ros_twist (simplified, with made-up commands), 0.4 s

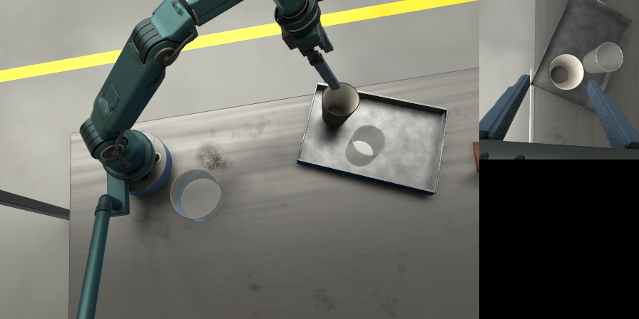R 445 81 1049, 43 -15 -89, -7 -99 13, 80. Camera 283 -277 1678, -6 30 -95, 99 -13 -10

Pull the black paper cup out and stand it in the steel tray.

finished: true
